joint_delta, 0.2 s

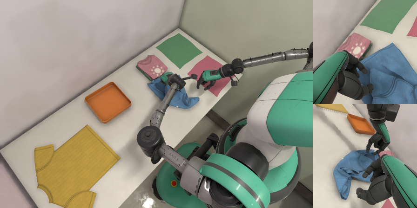R joints 20 101 -47 133 89 -17 -6, 353 -245 124, 1 16 -99, 79 61 11, 16, tips 15 25 124, 15 68 125, 6 44 74, -10 40 66, -21 39 60. L joints 71 9 -87 81 41 -58 55, 505 -141 87, -5 -7 -100, -88 47 1, 14, tips 15 -26 124, 15 -68 126, 6 -43 74, -10 -41 66, -21 -39 60. Torso joints 276. Base. Camera 204 410 992, 26 -39 -88, -71 -69 10

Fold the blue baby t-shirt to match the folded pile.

R500500500500500500500501t500500500i500500500m500500500r500500500l500500500 L483473491480451484554501t500500500i500500500m500500500r500500500l500500500
